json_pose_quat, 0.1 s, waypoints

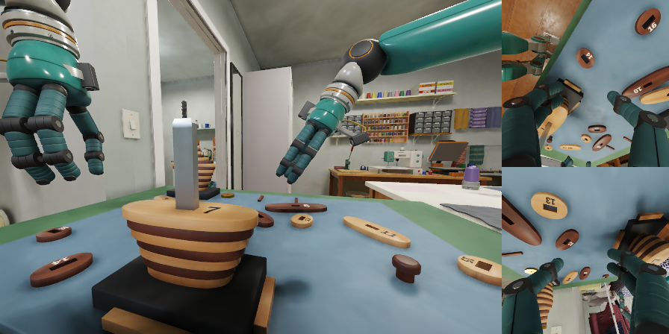R 523 -76 995, 4 54 -84, -96 24 10, 64, tips 0 -41 145, 12 40 147, -12 40 147. L 422 234 1014, 2 -16 -99, 94 33 -3, 65, tips 0 42 146, 12 -40 146, -12 -40 147. Base. Head 0 5. Camera 195 0 1033, 100 0 -9, 0 -100 0
{"right": {"position": [0.523, -0.076, 0.995], "rotation": [0.186, -0.579, 0.766, 0.209], "gripper": 0.064, "thumb": [0.000, -0.041, 0.145], "index": [0.012, 0.040, 0.147], "middle": [-0.012, 0.040, 0.147]}, "left": {"position": [0.422, 0.234, 1.014], "rotation": [0.053, 0.575, 0.815, -0.058], "gripper": 0.065, "thumb": [0.000, 0.042, 0.146], "index": [0.012, -0.040, 0.146], "middle": [-0.012, -0.040, 0.147]}, "base": [0.000, 0.000, 0.000], "head": [0.000, 0.087]}

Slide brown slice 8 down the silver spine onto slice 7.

{"right": {"position": [0.580, -0.100, 0.978], "rotation": [0.181, -0.601, 0.750, 0.208]}, "left": {"position": [0.423, 0.234, 1.014], "rotation": [0.053, 0.576, 0.814, -0.058], "gripper": 0.066, "index": [0.012, -0.041, 0.147]}, "base": [0.000, 0.001, -0.001], "head": [0.000, 0.090]}
